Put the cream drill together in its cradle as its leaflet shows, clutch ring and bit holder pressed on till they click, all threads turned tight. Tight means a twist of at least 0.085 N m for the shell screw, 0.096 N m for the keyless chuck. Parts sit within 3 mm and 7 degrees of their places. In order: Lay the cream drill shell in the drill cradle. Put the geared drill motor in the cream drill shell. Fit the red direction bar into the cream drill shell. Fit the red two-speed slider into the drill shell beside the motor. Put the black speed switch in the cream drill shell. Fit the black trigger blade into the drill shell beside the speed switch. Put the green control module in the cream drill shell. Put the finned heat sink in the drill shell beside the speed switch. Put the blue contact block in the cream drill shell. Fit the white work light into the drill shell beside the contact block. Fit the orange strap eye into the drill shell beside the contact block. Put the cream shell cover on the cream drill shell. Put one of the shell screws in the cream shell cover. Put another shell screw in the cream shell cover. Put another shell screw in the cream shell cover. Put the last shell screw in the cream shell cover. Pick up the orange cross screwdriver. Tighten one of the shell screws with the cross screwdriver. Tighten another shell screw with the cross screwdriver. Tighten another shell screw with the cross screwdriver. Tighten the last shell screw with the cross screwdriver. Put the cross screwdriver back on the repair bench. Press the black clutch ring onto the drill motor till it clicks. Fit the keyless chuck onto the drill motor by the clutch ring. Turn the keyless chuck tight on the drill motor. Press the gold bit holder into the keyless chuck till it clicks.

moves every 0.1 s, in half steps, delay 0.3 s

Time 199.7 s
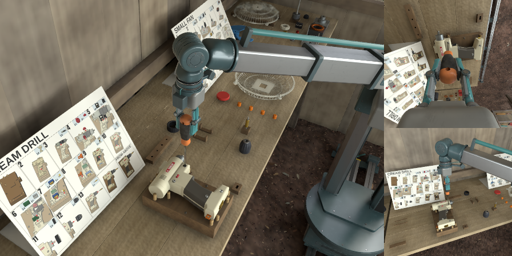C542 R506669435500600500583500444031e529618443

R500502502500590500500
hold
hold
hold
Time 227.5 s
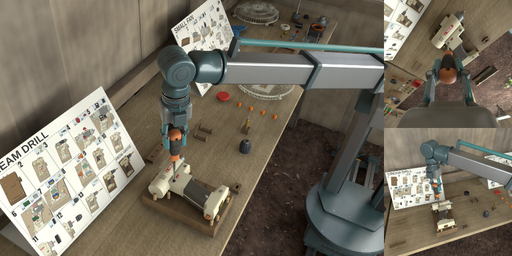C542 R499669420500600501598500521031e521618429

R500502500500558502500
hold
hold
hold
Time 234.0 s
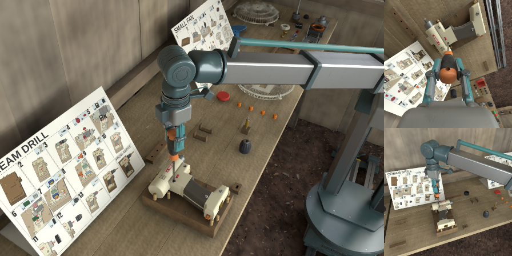C542 R499669420500600500556500417031e521618429

R500492500500488502500
R500492500498478502500
R500496500500440500500
R500498500500398500500
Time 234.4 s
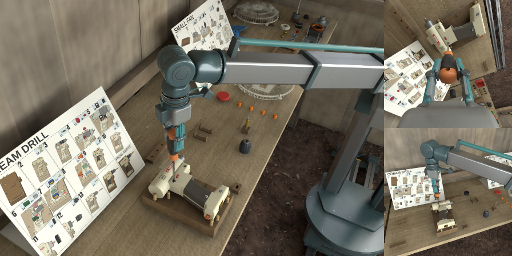C542 R498669420500600500558500418031e521618429

R500500500500366500500
R500500498500352500500
R500500498500348500500
R500500498500346500500
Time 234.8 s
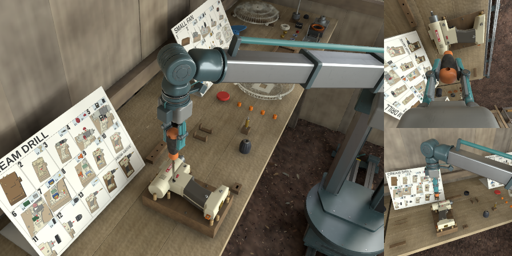C542 R498668420500600500583500443031e521617429

R500500498500346500500
R500500498500354500500
R500504500500394500500
R500508500500440500500
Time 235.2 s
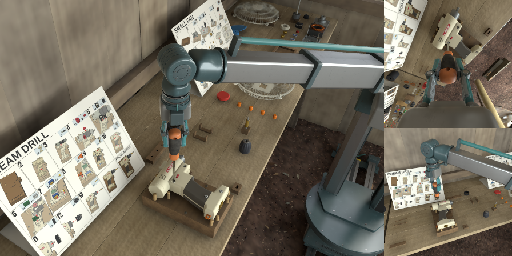C542 R498668420500600500597500524031e521617429

R500508500
R500508500500500500500
R500508500500540498500
R500508500500582498500
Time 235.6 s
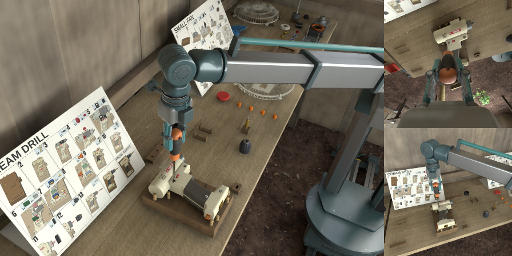C542 R499668420500600499570501572031e521617429

R498508502500616498500
R498508502500624500500
R498508502500594500500
R500508502502556500500
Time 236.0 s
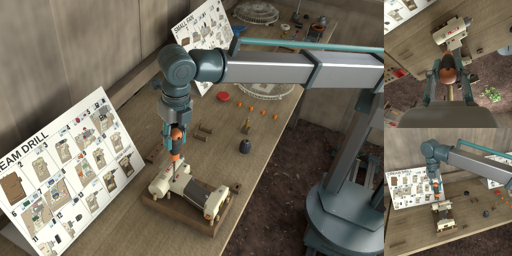C542 R499668420500600499584500554031e521617429

hold
hold
hold
hold
